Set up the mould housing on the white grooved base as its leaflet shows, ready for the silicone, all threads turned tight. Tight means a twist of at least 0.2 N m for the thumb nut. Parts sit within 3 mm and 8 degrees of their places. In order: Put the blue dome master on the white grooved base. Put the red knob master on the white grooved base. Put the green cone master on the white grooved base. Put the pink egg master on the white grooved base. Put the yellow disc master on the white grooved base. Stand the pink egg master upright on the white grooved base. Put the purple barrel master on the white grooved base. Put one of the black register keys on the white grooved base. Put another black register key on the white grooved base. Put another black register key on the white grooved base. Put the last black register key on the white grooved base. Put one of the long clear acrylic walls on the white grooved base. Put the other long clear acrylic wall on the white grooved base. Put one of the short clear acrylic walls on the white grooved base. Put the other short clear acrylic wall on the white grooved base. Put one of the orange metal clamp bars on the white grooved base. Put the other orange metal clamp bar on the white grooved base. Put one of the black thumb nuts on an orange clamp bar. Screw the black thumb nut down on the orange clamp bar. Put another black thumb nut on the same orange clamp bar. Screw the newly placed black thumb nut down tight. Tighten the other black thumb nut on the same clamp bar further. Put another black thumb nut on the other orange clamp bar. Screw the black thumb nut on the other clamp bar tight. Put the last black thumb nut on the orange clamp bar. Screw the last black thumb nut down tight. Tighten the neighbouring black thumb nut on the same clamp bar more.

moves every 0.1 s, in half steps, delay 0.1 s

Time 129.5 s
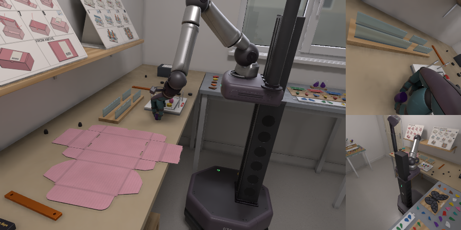C525 R487624508500600500439500580011t515526625i515561626m506544574r490540566l478539560e523496529

R502490501t501512497i501489496m500500497r500500497
R501474503m500500497l501500497
R504450509t501513497i502489497m500500497r500500497
R510430521m500500497r500500497l501500498
R517420545t501512497m500500497r500500497l500500498
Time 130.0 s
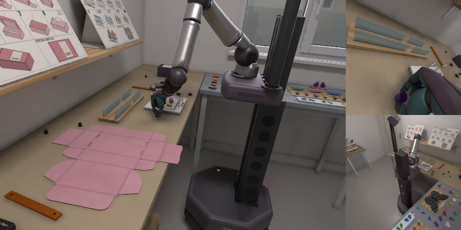C525 R487620509500600500439500580010t515528624i516561626m507544570r490540562l479540556e525494530

R526420572m500500497r500500497l500500498
R535436599
R540456615i501488496m500500497r500501497l500501498
R544476624
R545488627i502488496m500500497l500501498
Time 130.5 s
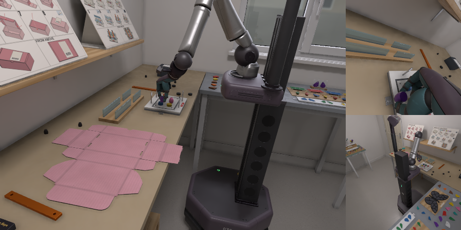C525 R493606526500600499439500580010t515528624i515561626m507544566r490540558l478540553e538480540

R546496629
R546500629m500501498r500501499l500501498
R545506627
R543514619
R538528601r500502499
